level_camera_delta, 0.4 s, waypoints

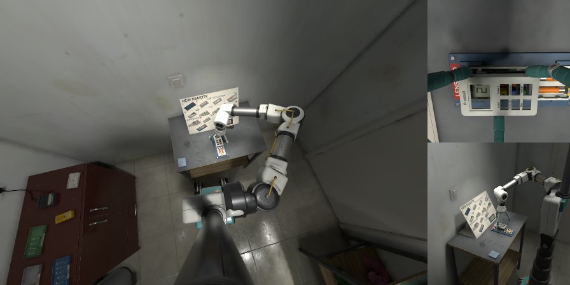R 39 1012 415, -1 100 0, -28 0 -96, 78, tips 0 -47 199, 42 23 199, -36 21 199. Base. Camera 1068, 0 93 36, 100 0 0

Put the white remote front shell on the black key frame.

R503506502500500500486t500505500i492500499m516491497 B500500500
